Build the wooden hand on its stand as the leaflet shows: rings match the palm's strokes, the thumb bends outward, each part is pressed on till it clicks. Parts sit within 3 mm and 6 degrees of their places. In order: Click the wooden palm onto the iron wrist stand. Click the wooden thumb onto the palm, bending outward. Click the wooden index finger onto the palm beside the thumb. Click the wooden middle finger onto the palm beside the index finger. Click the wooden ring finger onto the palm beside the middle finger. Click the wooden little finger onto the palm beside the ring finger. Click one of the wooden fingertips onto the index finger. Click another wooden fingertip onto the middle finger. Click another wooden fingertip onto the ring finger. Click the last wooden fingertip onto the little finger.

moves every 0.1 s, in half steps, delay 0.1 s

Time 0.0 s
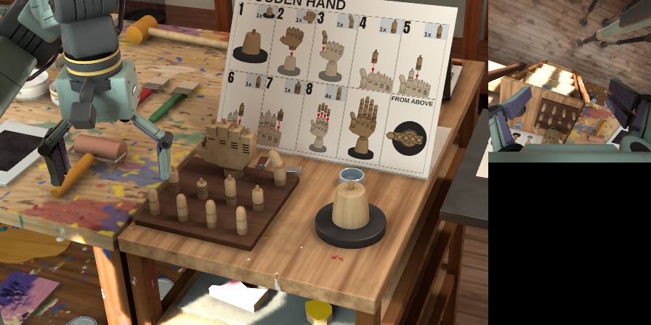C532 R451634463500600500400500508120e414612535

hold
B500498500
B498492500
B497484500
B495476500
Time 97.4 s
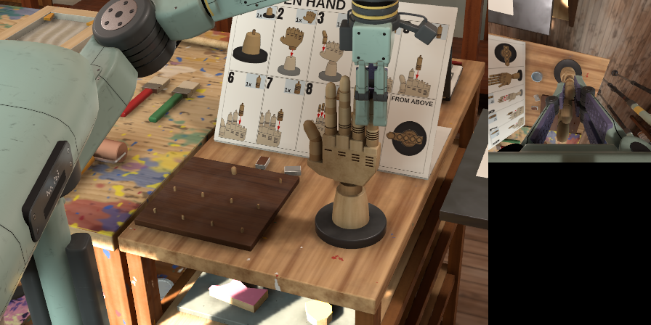C532 R539644515500600500477500403015e453612523

hold
R500500500
hold
hold
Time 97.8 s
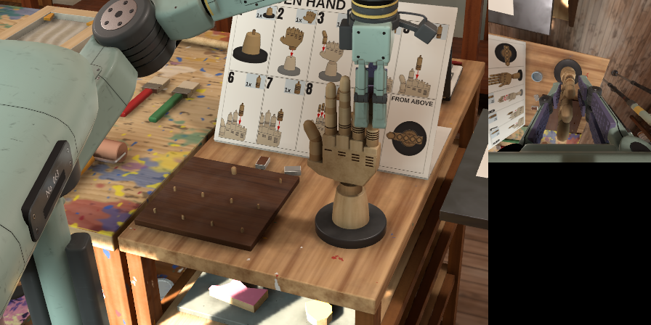C532 R538643515500600500477500403030e453612523

R506500498500500500540
R518498494500500500540
R535492483500500500540
R555486466502500499540
R558480444502500499538
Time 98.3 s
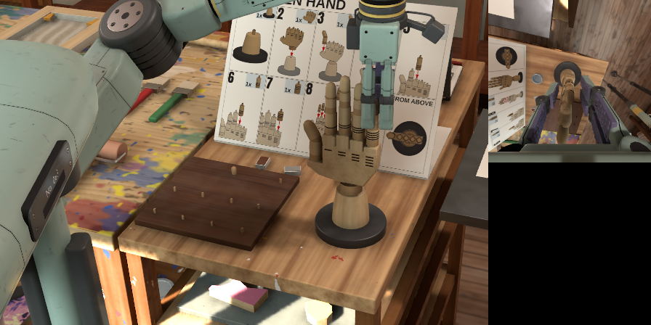C532 R543642513500600499477499403046e461612517

R545478423
R525480418
R509484423
R500490440
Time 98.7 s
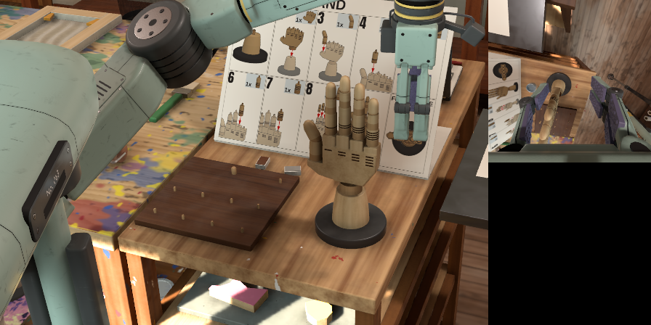C532 R551638497500600500477500403080e468610508

R497496460
R499500478
R498500491
hold
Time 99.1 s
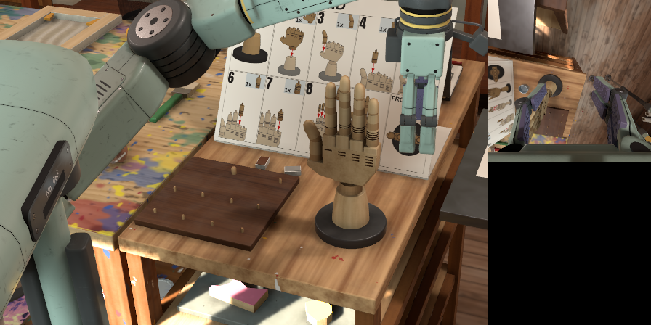C532 R551637490500600500478500403080e468609507

hold
hold
hold
hold
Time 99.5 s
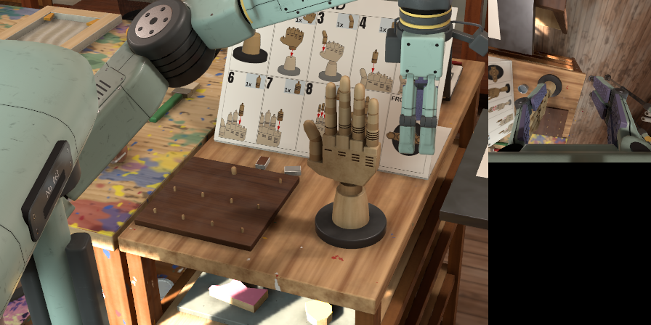C532 R551637490500600500477500403080e468609508

hold
hold
hold
hold
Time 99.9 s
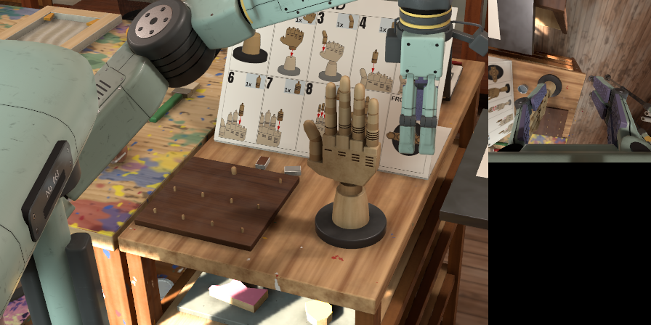C532 R551637490500600500477500403080e468609508

done
